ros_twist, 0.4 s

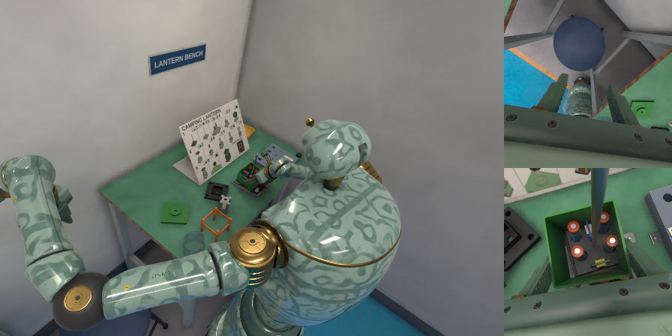R 462 -196 73, 62 1 -79, 15 -98 10, 95. L 457 547 254, 0 0 -100, 67 -74 0, 58. Base. Camera -75 497 923, 47 -57 -67, -63 -75 20

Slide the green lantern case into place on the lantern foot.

right_twist: {linear: {x: 0.005, y: -0.005, z: 0.007}, angular: {x: 0.07, y: 0.07, z: 0.03}}
right_gripper: {position: 0.091}
left_twist: {linear: {x: 0.000, y: 0.000, z: 0.000}, angular: {x: 0.00, y: 0.00, z: 0.00}}
left_gripper: {position: 0.058}
cmd_vel: {linear: {x: 0.000, y: 0.000}, angular: {z: 0.000}}
